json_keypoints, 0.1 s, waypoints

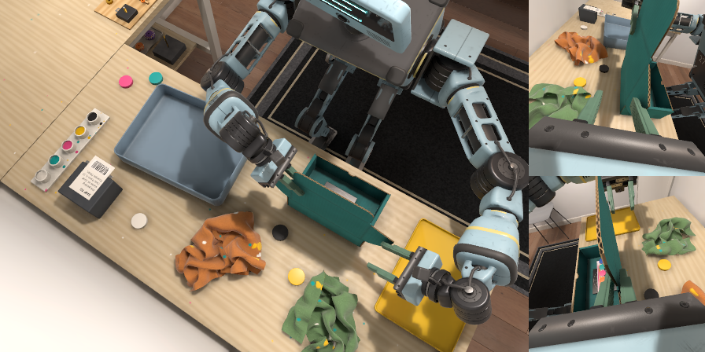R 586 92 192, 0 78 -62, 100 2 2, 12. L 629 330 169, -6 -85 -53, -100 7 0, 50. Base. Camera 889 240 1124, -28 -24 -93, -54 84 -5
{"right": {"points": [586.5, -1.6, 266.7, 570.3, 91.8, 191.5, 602.1, 92.4, 192.1]}, "left": {"points": [636.5, 432.2, 231.8, 594.5, 332.9, 168.6, 664.2, 328.0, 168.6]}, "base": [0.0, 0.0, 0.000]}

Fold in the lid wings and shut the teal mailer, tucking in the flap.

{"right": {"points": [585.7, -2.8, 265.5, 576.2, 91.9, 191.7, 596.2, 92.1, 192.1]}, "left": {"points": [636.9, 432.4, 230.9, 595.3, 332.6, 168.2, 665.0, 328.0, 168.2]}, "base": [-0.2, -0.3, 0.000]}
